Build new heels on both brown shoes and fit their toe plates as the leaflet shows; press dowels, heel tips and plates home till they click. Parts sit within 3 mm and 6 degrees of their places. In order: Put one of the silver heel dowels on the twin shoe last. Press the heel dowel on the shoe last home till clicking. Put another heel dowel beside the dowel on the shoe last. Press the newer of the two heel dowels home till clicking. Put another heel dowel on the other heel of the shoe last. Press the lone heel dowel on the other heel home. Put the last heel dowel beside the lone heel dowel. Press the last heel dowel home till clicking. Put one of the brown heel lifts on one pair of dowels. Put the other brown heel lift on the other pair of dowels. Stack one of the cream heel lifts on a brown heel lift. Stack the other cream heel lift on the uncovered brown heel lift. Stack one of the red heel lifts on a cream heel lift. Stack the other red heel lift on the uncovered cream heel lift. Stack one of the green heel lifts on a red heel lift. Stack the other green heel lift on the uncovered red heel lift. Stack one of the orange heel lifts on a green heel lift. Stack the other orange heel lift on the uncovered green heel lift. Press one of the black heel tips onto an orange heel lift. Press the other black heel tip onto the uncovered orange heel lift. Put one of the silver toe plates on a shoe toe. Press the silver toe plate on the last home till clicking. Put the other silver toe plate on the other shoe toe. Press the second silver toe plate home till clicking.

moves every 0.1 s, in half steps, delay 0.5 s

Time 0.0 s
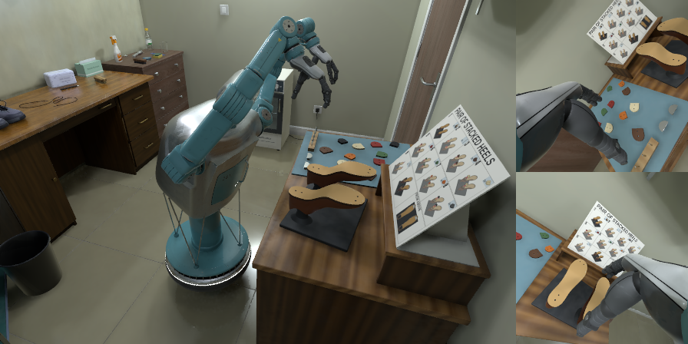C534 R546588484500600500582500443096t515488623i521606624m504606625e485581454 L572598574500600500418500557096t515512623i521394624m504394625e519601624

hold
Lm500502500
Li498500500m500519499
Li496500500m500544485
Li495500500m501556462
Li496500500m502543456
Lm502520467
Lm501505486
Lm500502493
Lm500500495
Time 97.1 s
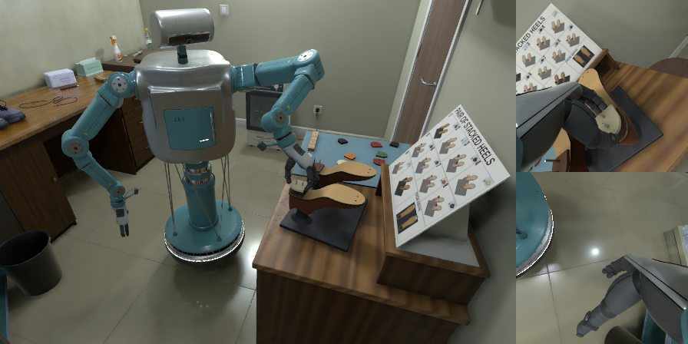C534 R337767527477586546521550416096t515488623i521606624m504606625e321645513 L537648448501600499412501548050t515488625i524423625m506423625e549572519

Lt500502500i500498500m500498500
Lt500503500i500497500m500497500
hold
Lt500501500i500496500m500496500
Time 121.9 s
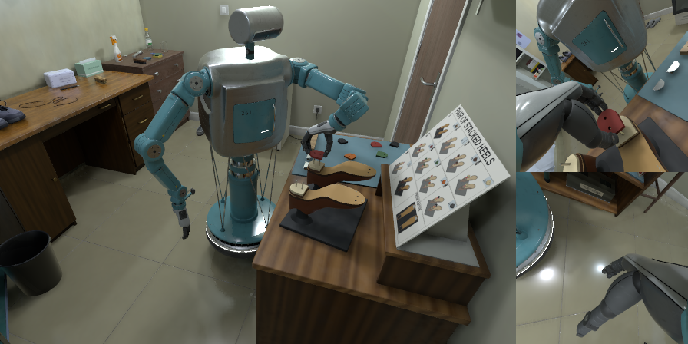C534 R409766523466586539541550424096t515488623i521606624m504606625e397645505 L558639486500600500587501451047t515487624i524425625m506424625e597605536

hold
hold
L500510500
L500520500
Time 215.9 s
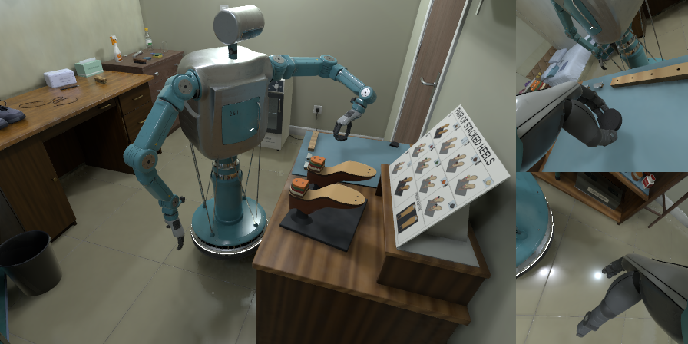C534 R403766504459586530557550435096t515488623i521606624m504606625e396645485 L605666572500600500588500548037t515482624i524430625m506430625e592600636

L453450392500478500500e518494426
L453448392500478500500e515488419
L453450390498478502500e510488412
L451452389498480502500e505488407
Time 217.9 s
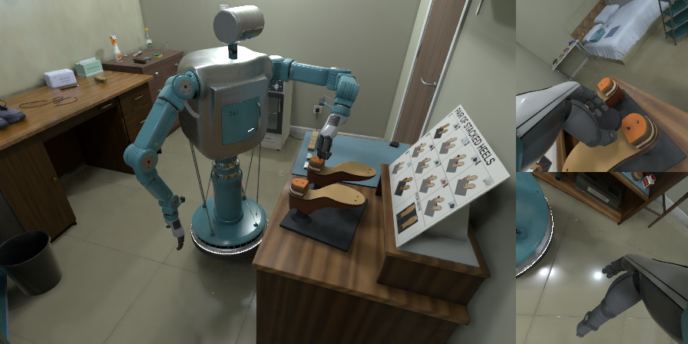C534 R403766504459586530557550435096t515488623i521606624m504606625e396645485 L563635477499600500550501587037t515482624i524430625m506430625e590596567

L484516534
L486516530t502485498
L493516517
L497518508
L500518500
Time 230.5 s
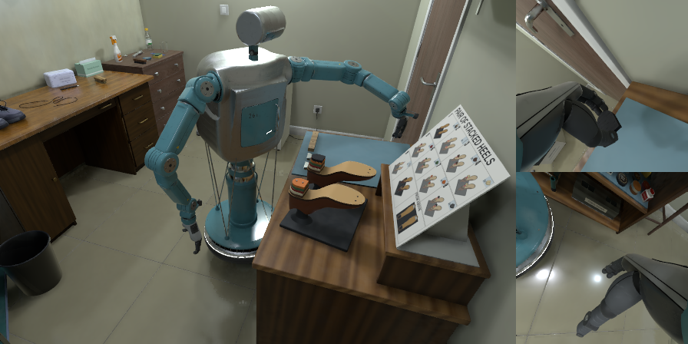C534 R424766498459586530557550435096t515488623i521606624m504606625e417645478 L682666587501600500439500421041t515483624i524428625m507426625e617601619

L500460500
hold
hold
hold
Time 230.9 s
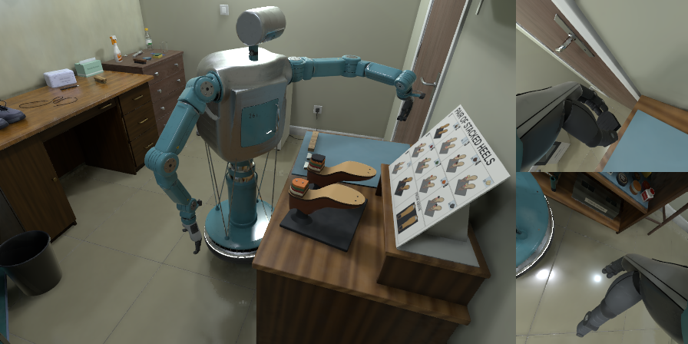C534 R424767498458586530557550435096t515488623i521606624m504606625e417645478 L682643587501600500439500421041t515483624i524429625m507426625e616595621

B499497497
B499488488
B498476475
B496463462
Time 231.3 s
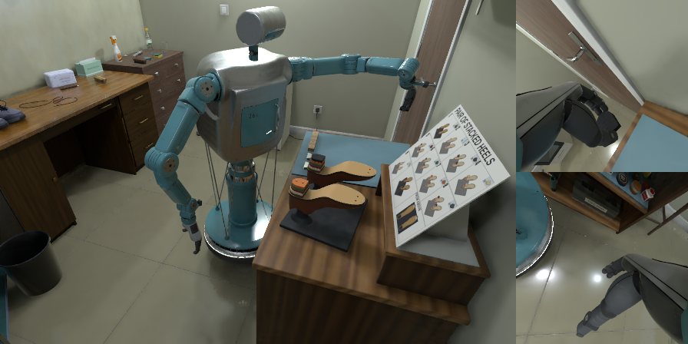C534 R424767498458586530557550435096t515488623i521606624m504606625e417645478 L682634587500600500439500421041t515483624i524429625m507426625e617593621

B494453451
Lt500492499i500503500m499505499 B493445443
B492440438
B491437435
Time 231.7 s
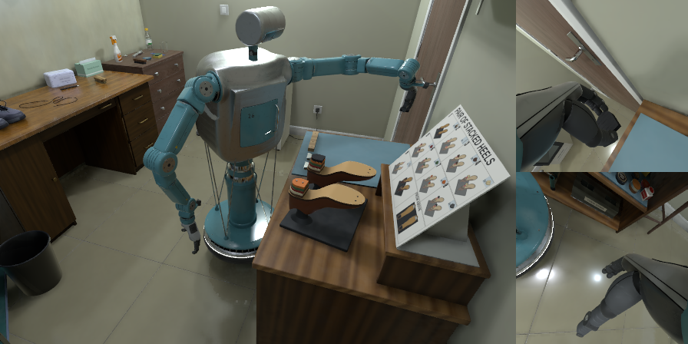C534 R422766498459586531556550434096t515488623i521606624m504606625e413645478 L681634584500600500438500422041t515483624i524429625m507426625e616593618

B491437435
B492440437
B493446443
B494454451
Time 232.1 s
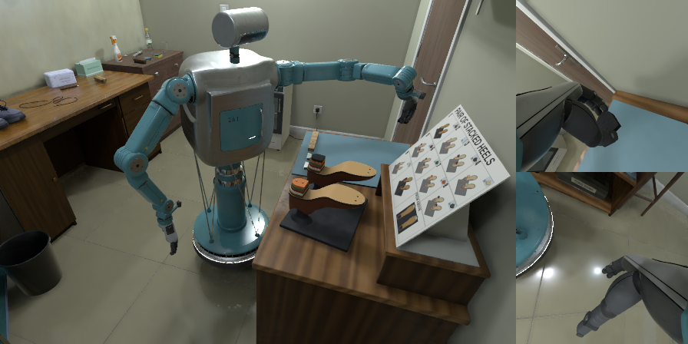C534 R394766497463586536546550427096t515488623i521606624m504606625e383645479 L663634546500600500427500431041t515483624i524429625m506426625e603593589

B495463461
B497474473
B499487486
hold
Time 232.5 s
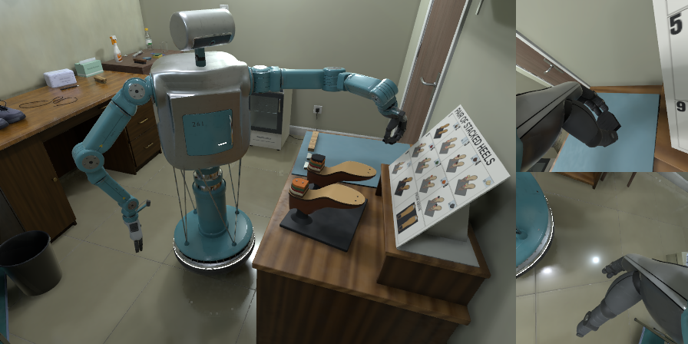C534 R356767503472586543531550419096t515488623i521606624m504606625e342645488 L629634499500600500415500447041t515483624i524429625m506426625e579593552

Lt499492499
hold
hold
hold
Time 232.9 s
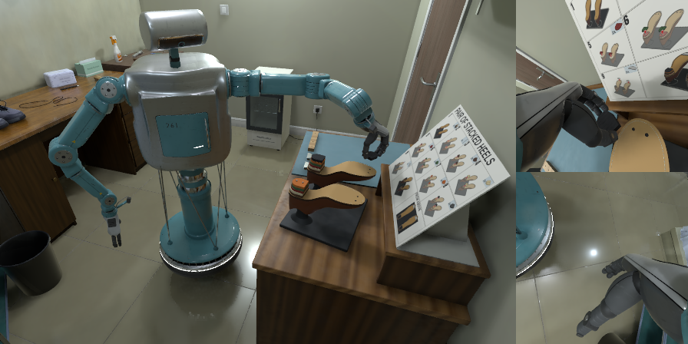C534 R333767511477586546521550416096t515488623i521606624m504606625e317645497 L603634473501600500409501458041t515483624i524429625m506426625e560593532

hold
hold
L496500499500502500500
L485500495500516500500
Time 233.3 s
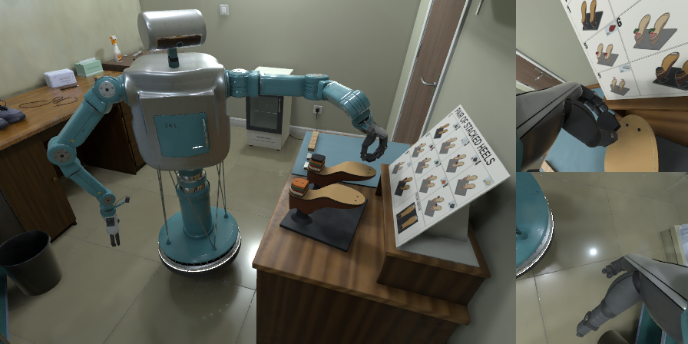C534 R332766511477586546520550416096t515488623i521606624m504606625e316645498 L602634472500600500409500458041t514483624i524429625m506426625e559593532

L470500488500532500500
L457498482500552500500
L449498478500566500500
L449500480500574500500
L452500483500576502500
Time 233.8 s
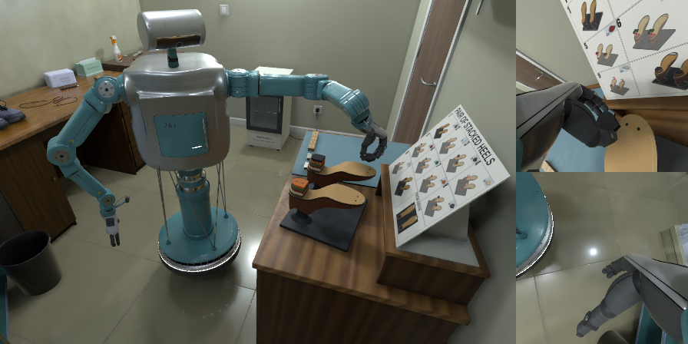C534 R332767511477586546520550416096t515488623i521606624m504606625e316645498 L602634471500600500409500459041t514483624i524429625m506426625e559593532

L456498484500576502500
L458498484500576500500
L460500485500576500500
L462500485500576502500
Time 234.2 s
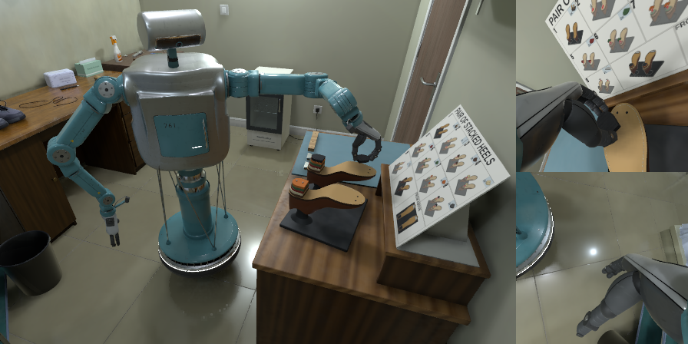C534 R332767511477586546520550416096t515488623i521606624m504606625e316645498 L594634468501600500400501491041t514483624i524429625m506426625e560593539

L464498485500576502500
L464500485498576502500
L464500485498576502500
L466498486500576500500
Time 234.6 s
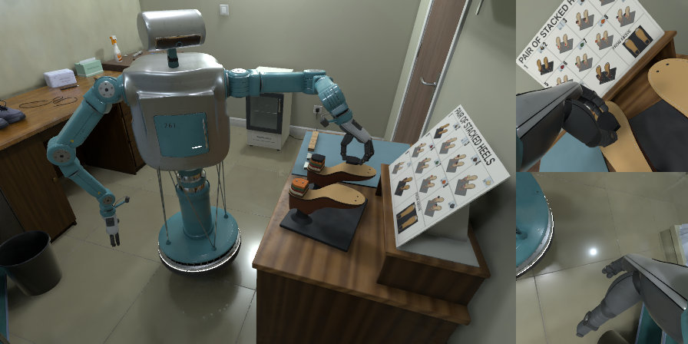C534 R332767511477586546520550416096t515488623i521606624m504606625e316645498 L584634465501600500411500545041t514483624i524429625m506426625e560593549

L468498486500576500500
L466500486500576500500
L466500486500576500500
L466500486500576500500
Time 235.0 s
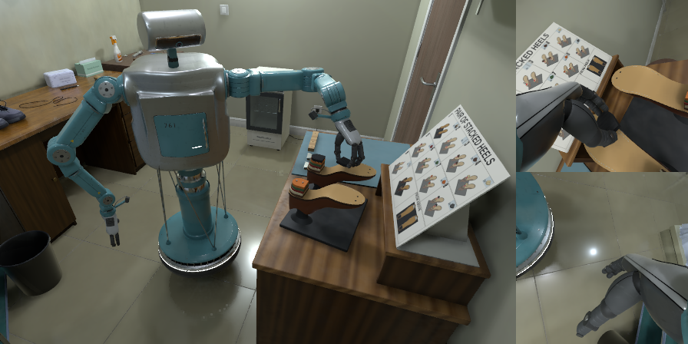C534 R332767511477586546520550416096t515488623i521606624m504606625e316645498 L576634462500600500447500585041t514483624i524429625m506426625e559592555

L466500486500578500500
L466500486500578500500e505496442
L464500485500576500500e500494435
L464496485500576500500e495498430
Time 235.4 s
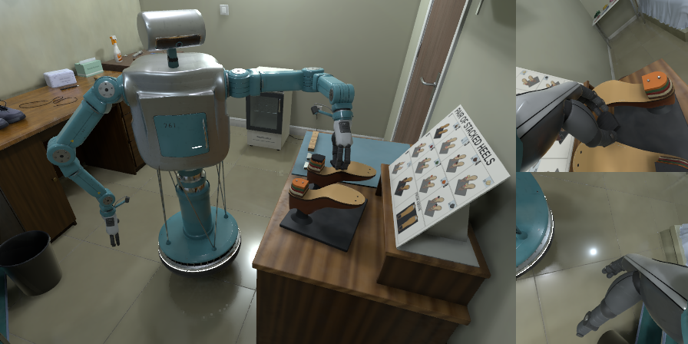C534 R332767511477586546520550416096t515488623i521606624m504606625e316645498 L569633459500600500499500600041t514483624i524429625m506426625e560593553

L462502487500576500500e491504425
L462502485500576500500e487502418
L460500485500576498500e483496416
L459500482500576498500
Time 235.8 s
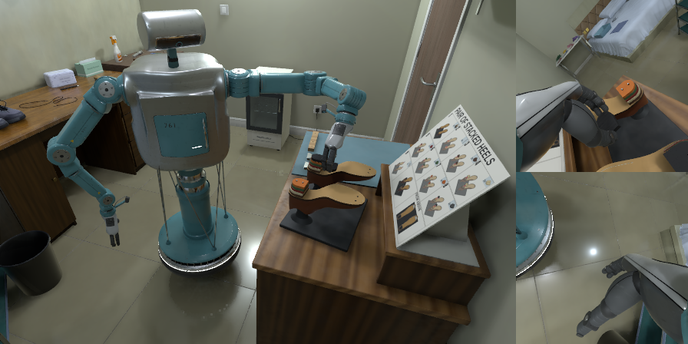C534 R332766511477586546520550416096t515488623i521606624m504606625e316645498 L562634456499600500552500586041t514483624i524429625m506426625e560593543

L457500482500576500500
L455500482500576500500
L449500480500576498500
L445500478500572498500
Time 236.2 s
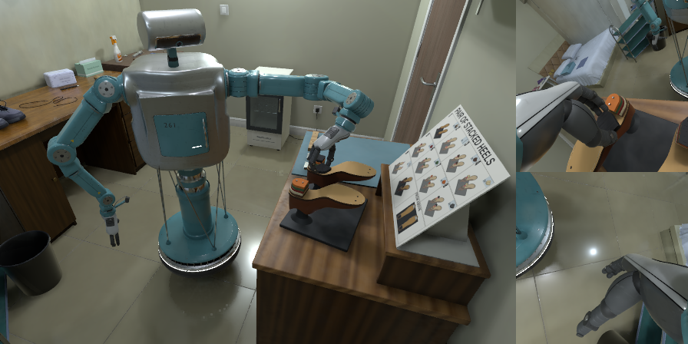C534 R332766511477586546520550416096t515488623i521606624m504606625e316645498 L554633453499600500589501546041t514483624i524429625m506426625e558593528

L453498481500558498500
L466498486500538500500
L483500493500520500500
hold
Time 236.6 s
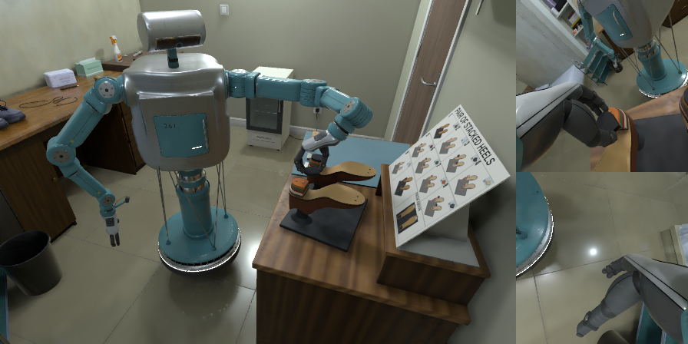C534 R332766511477586546520550416096t515488623i521606624m504606625e316645497 L545633450499600500600501493041t514483624i524429625m506426625e553593511

hold
hold
L498500500
hold
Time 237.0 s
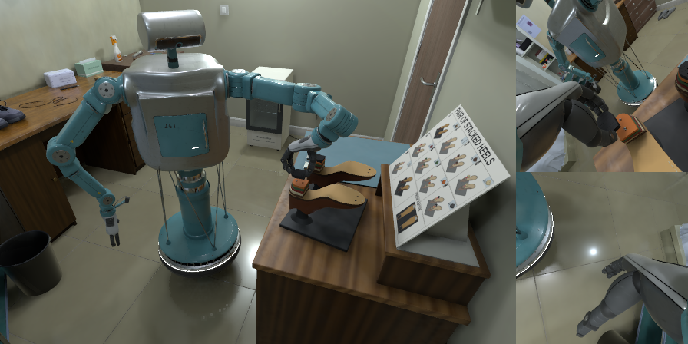C534 R332767511477586546520550416096t515488623i521606624m504606625e316645497 L535633446499600500588500453041t514483624i524429625m506426625e545592499

hold
hold
L509510508
L516520515
L519526518
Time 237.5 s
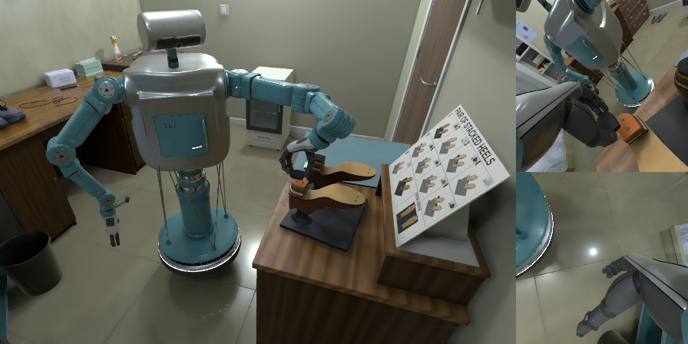C534 R332767511477586546520550416096t515488623i521606624m504606625e316645498 L535633445500600500587500450041t514483624i524429625m506426625e544592498

L515524517e511504516
L508522510
L503520505500498500500
L502520500
L500516500
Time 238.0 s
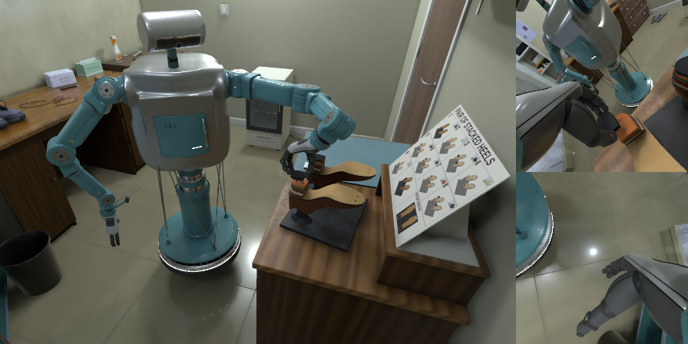C534 R332767511477586546520550416096t515488623i521606624m504606625e316645498 L536635447500600500587500450041t514483624i524429625m506426625e546593499

hold
L500504500
hold
Lt501492499
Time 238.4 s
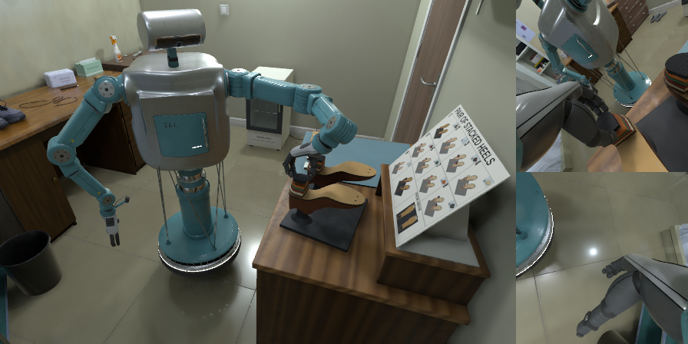C534 R332767511477586546520550416096t515488623i521606624m504606625e316645498 L538640449500600500587500451041t514483624i524429625m506426625e547595502

hold
hold
L500506500t502482497i499507499m500510497
L500508500t503469492i498513497m500516495
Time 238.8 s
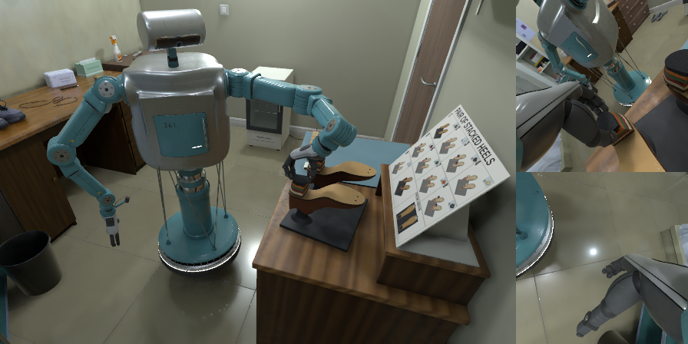C534 R332767511477586546520550416096t515488623i521606624m504606625e316645498 L538642449499600500587500451040t514483624i524429625m506426625e547595502

L500510500t504460486i498518494m500520492
L500514498i498517495
L500518498t504459486i498518495m500521493
L500520500
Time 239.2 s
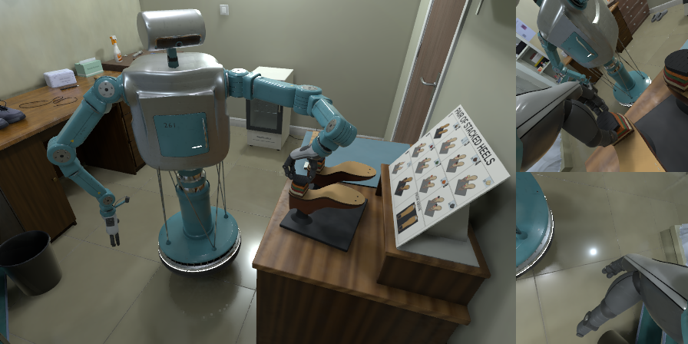C534 R332767511477586546520550416096t515488623i521606624m504606625e316645498 L538642449499600500587501451040t515483624i524429625m506426625e547595502

L502524500
L502526500
Lt504459485i497518494m500519494
hold
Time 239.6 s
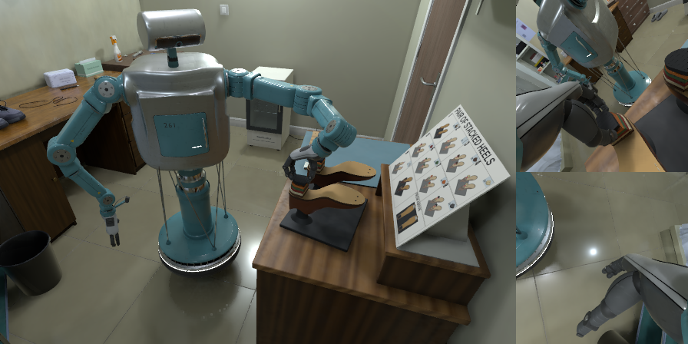C534 R332767511477586546520550416096t515488623i521606624m504606625e316645498 L538642449499600500587501451038t515482624i524431625m506427624e547596502

hold
L504524499
L504528499
hold
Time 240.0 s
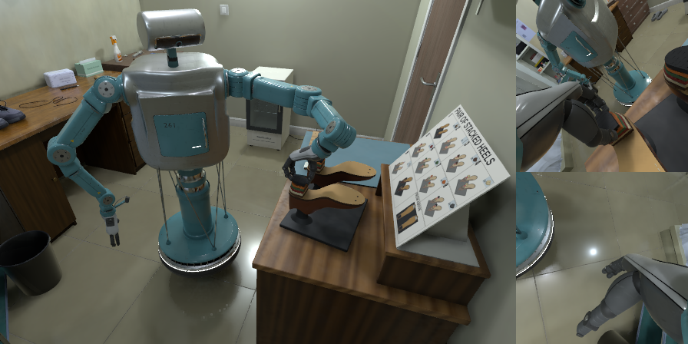C534 R332767512477586546520550416096t515488623i521606624m504606625e316645498 L538643449499600499587501451037t516482625i524433625m506427624e547596502

hold
L504530499
L504534499
hold
hold
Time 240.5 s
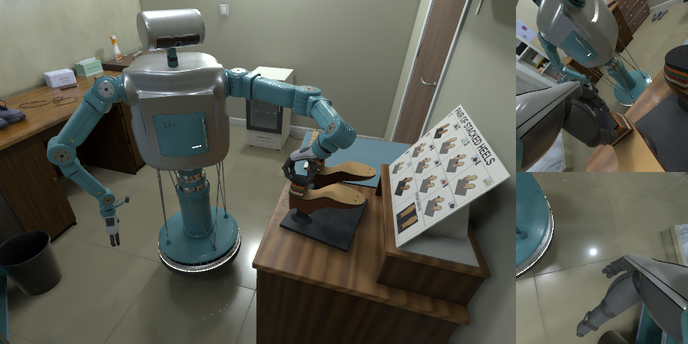C534 R332767512477586546520550416096t515488623i521606624m504606625e316645498 L538643449498600499587501451037t516482624i524433624m506428623e547596502

hold
L504536499
L504540499
hold
hold
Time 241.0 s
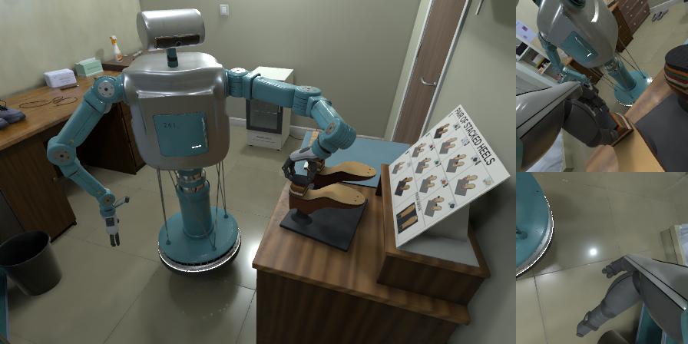C534 R332767512477586546520550416096t515488623i521606624m504606625e316645498 L538643449498600499587502451037t516482624i524433624m506428623e547597502

L505528497
L504516499
L504500499
L504486499
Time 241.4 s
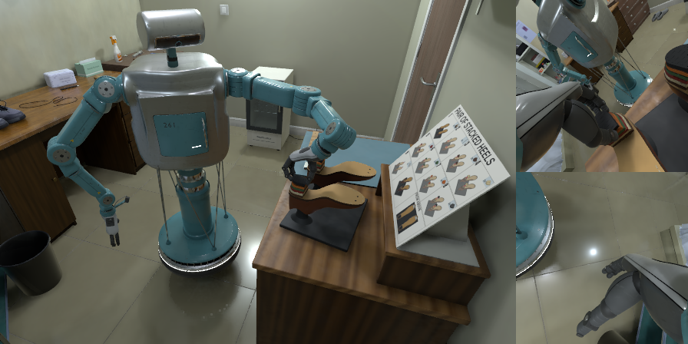C534 R332767512477586546520550416096t515488623i521606624m504606625e316645498 L537644449498600499587502451037t516483624i524434624m506428622e547597502

L499472496
L493462493t503463488i497516495
L486462489t502470492i498512497m499516496
L484470485t502471492e489480482
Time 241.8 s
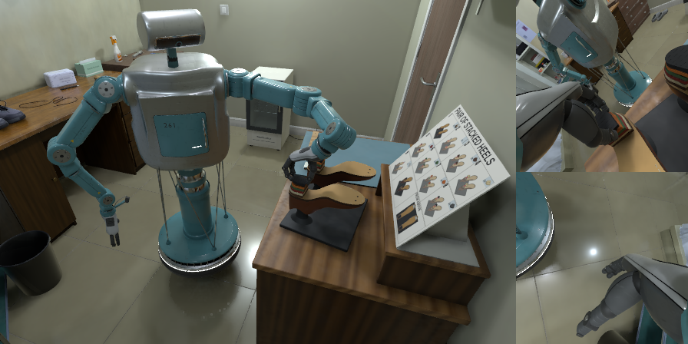C534 R332767512477586546520550416096t515488623i521606624m504606625e316645498 L538643449498600500587501451037t516482624i524433624m506428623e547597502

L486480485
L490490488t502472492
hold
L498500498
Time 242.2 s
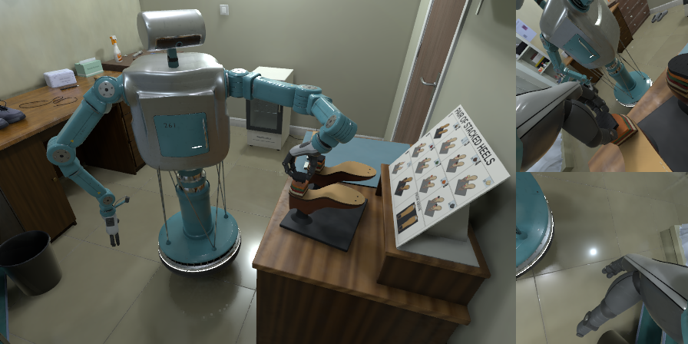C534 R332766511477586546520550416096t515488623i521606624m504606625e316645498 L537637448500600500587500451037t516481624i524433625m506427625e547595501

hold
hold
hold
hold
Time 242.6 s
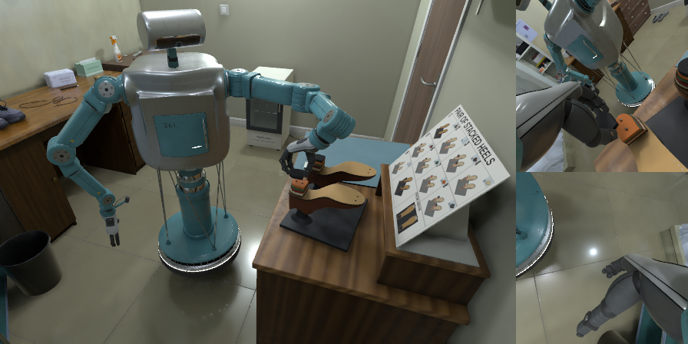C534 R332766511477586546520550416096t515488623i521606624m504606625e316645498 L535634446500600500587500451037t516481624i524432625m505426625e545592498

hold
L511502520500498500500t500478495i498510497m501513495
L525502543500494500500t500482497i498508498m501512496
L540502570500486500500t499485498i498507499m501510497
L549500590500482500500t499486498i499505499
L553500599502478502500t500486498i499504499m500508498
L553500601502474502500
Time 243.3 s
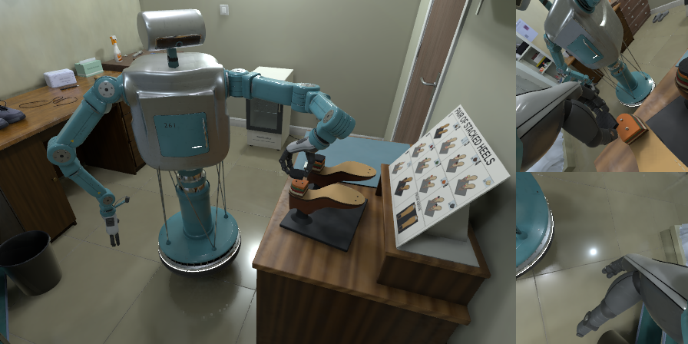C534 R332766511477586546520550416096t515488623i521606624m504606625e316645498 L535634446500600500587500451037t517481624i524432625m505426625e544592498

L553500599500472500500t501485498
L553500599500470500500t501489498i499503499m500507498
L553502599502468500500
L553504599502468502500
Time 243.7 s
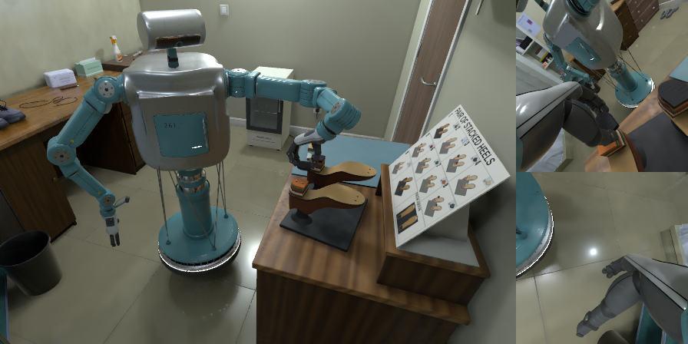C534 R332766511477586546520550416096t515488623i521606624m504606625e316645498 L543634461500600500592500460038t515483625i524432625m507427625e553593513

L553510599500468502500
L551520597500468500500t500490499m500506498
L549538590502468500500e484502585
L542558581502468500500
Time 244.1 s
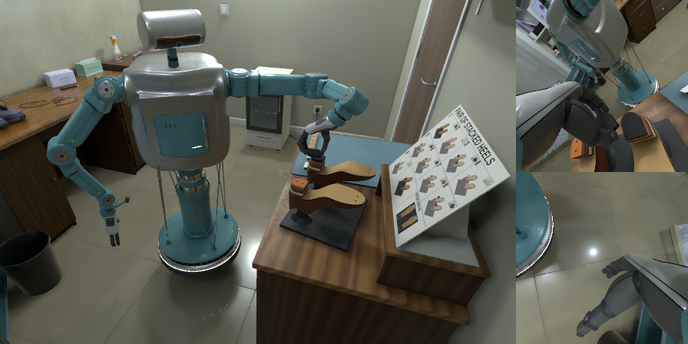C534 R332766511477586546520550416096t515488623i521606624m504606625e316645498 L554634482500600500598500480039t516483625i524431625m506427625e560593537

L535578565500468500500
L529592554502470500500
L526598547502472498500t500488498m500507498
L526600545500474498500t500487498i500504499m500508498
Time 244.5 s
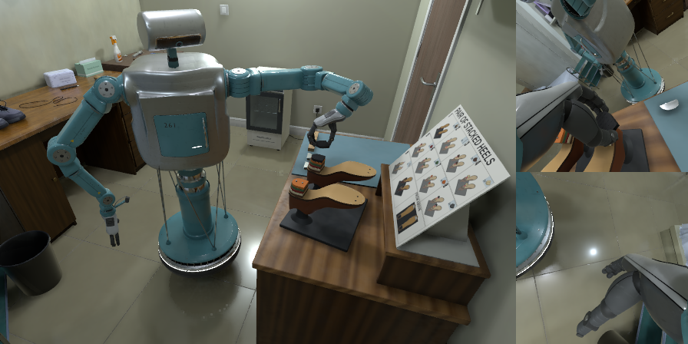C534 R332766511477586546520550416096t515488623i521606624m504606625e316645498 L565637502499600500600501503039t516483624i524431625m506427625e559592558

L526600547500476498500t500486498
L524596545500480500500
L518576534500486500500
L512550523498492498500
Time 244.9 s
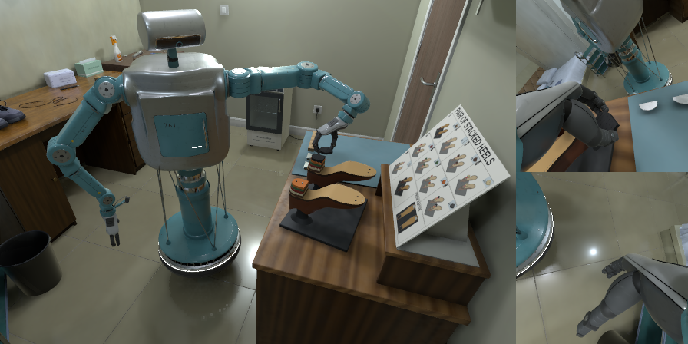C534 R332766511477586546520550416096t515488623i521606624m504606625e316645498 L572654515499600500597501526039t516483625i524431625m506427625e555592570

L506532511500496498500
L501524504t500489499i499503500m500507498
L500518500500500500500t500491499i499502500m500506498
L500514500
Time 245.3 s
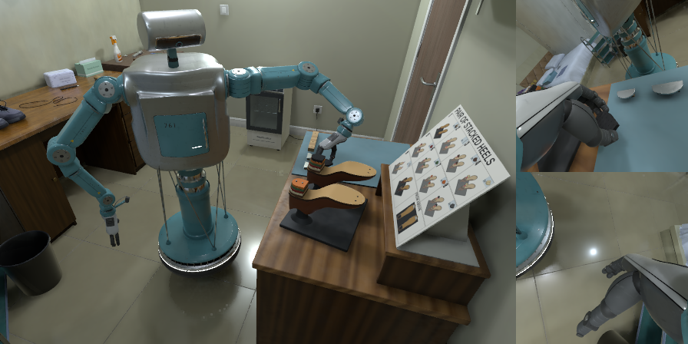C534 R332766511477586546520550416096t515488623i521606624m504606625e316645498 L577674525499600501591501541039t516483625i524432625m506427625e555593571

L500508500
L500506498
hold
Lt500493499m500505499
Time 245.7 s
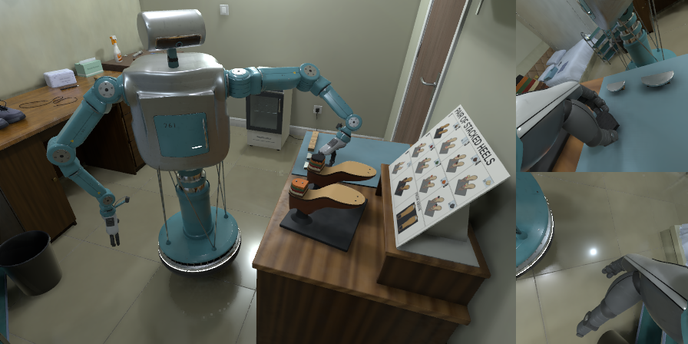C534 R332766511477586546520550416096t515488623i521606624m504606625e316645498 L578681527499600500590500543039t516483625i524431625m506427625e556595569

Lt500498500i500501500m500502500
Lt500501500i500499500m500499500
Lt500501500i500498500m500499500
Lt500502500i500498500m500498500
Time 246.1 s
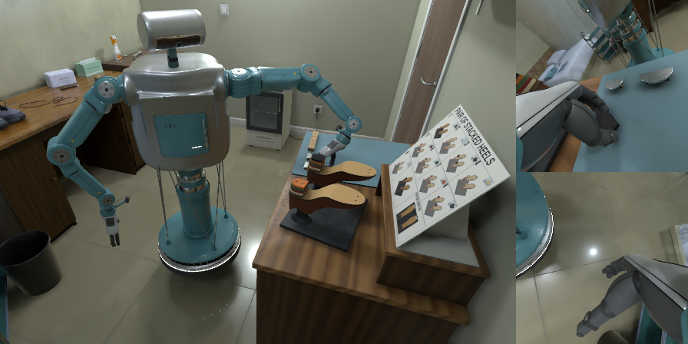C534 R332766511477586546520550416096t515488623i521606624m504606625e316645498 L579682527499600500590500543039t516483625i524431625m506427625e556595568

Lt500503500i500497500m500498500
Lt499506500i500493500m500494500
Lt499508500i500490500m500493500
Lm500496500
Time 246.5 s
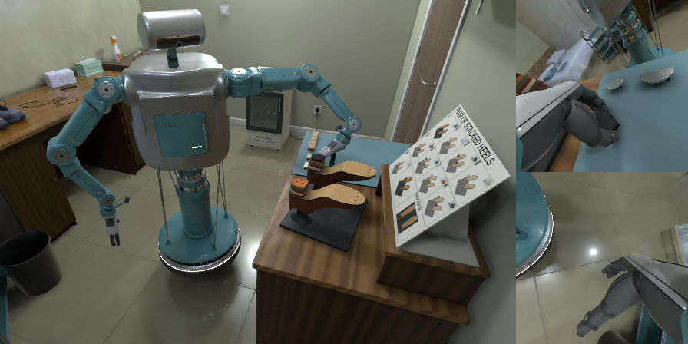C534 R332767511477586546520550416096t515488623i521606624m504606625e316645498 L579682526500600500590500543041t516484625i524430625m506425625e556595568

Lt499505499
hold
Lt499500499
Lt500496500
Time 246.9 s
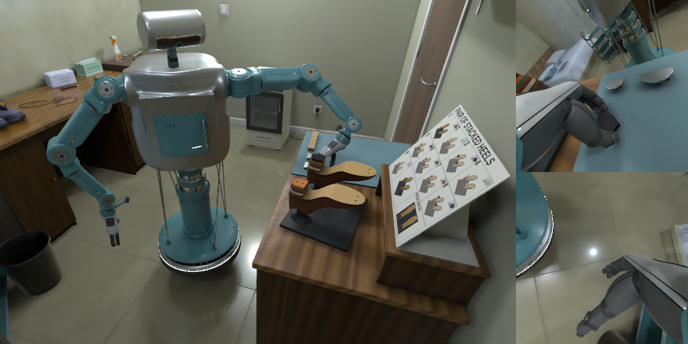C534 R332767511477586546520550416096t515488623i521606624m504606625e316645498 L579682527500600500590500543049t516487625i524425626m506421625e556595568

hold
hold
hold
L500470500e492500523
L500436500
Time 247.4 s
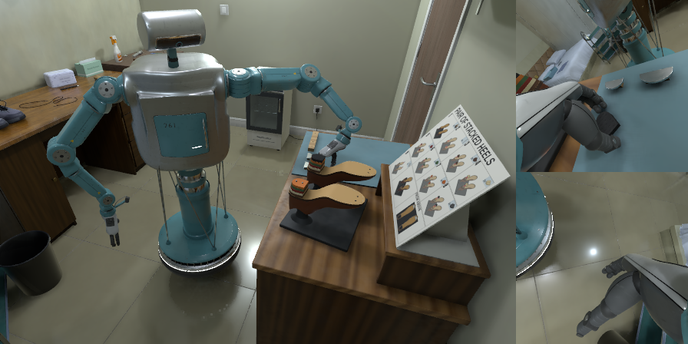C534 R332767511477586546520550416096t515488623i521606624m504606625e316645498 L579682527499600500590500543059t515492624i524419625m506418625e556595568

L500410502
L500398502
L500392500
L500390500
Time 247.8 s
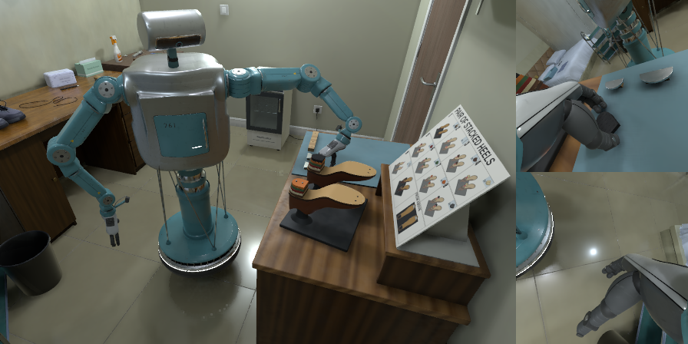C534 R332766511477586546520550416096t515488623i521606624m504606625e316645498 L579682527499600500590500543055t515489624i524419625m506418625e556595568

L498392500
L498394500
L500408500
L500428500
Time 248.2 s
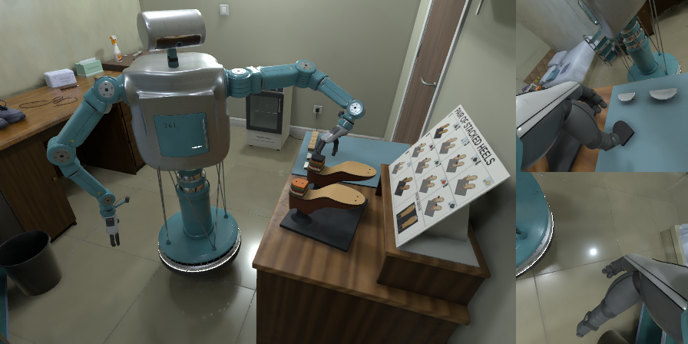C534 R332767511477586546520550416096t515488623i521606624m504606625e316645498 L579663527500600500590500543055t515489624i524419625m506418625e553593576

L500460498
hold
hold
hold
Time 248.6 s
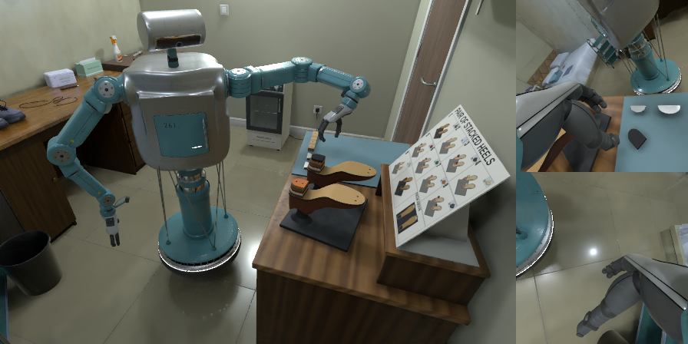C534 R332767511477586546520550416096t515488623i521606624m504606625e316645498 L578641527500600500590500543055t515489624i524419625m506418625e551590580

hold
B501500503
B503497511
L500500500 B507493523
